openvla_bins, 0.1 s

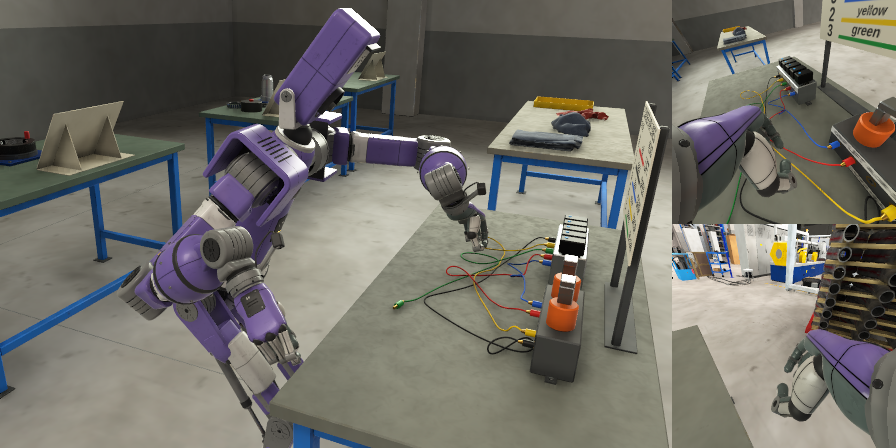R -66 223 1001, 47 79 39, 18 35 -92, 10, tips 18 29 106, 18 65 108, 6 43 74, -10 40 66. L 360 65 1447, 28 96 8, -46 21 -86, 10, tips 18 -29 106, 17 -65 108, 7 -43 74, -10 -40 66. Base. Camera 739, 3 -94 -35

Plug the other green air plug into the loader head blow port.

128 128 128 128 128 128 27 128 128 128 128 128 128 128 128 128 128 128 128 128 128 128 128 128 128 29 128 128 128 128 128 128 128 128 128 128 128 128 125 119 126
